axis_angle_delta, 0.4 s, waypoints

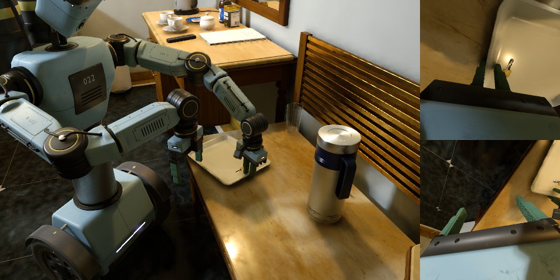R 486 -30 186, 0 0 -100, 0 100 0, 110. L 574 230 20, -7 3 -100, -91 41 8, 20. Camera 936 -677 770, -42 74 -53, 88 48 -3

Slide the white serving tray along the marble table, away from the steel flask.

right position: 0.0 0.0 0.0
left gripper: 0.0
